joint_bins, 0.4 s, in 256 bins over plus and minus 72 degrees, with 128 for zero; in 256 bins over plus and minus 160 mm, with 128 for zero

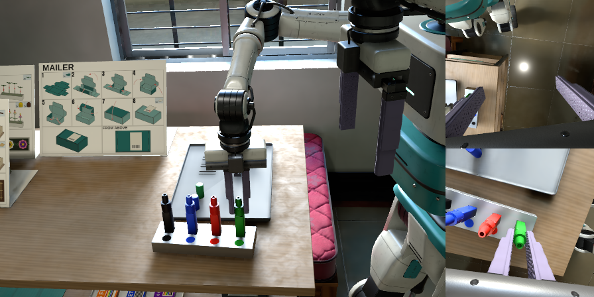R joints 98 22 -110 93 -84 73 168, 465 -83 893, 0 -1 -100, -99 17 0, 21. L joints 153 48 -113 114 -43 99 -119, 310 207 1200, 0 0 -100, 0 100 0, 128. Torso joints 380. Base. Camera 599 831 1591, -10 -86 -51, -99 16 -7

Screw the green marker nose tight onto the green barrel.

128 128 128 128 128 128 128 72 128 128 128 128 128 128 128 255 128 128 128 128
